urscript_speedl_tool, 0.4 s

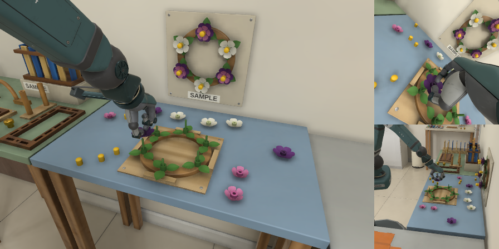R -101 330 489, 4 100 -1, 36 0 93, 3, tips 18 33 106, 19 59 108, 7 44 65. Base. Camera 407, 1 52 85, 100 -2 0

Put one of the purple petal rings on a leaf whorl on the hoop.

speedl(in_tool([0.004, -0.007, 0.045, 0.01, 0.10, 0.16]), a=5)
rq_move(255)
set_thumb([0.003, 0.001, 0.001])
set_index([0.000, 0.000, 0.000])
set_middle([0.000, 0.002, 0.003])
set_base([0.000, 0.000, 0.000])
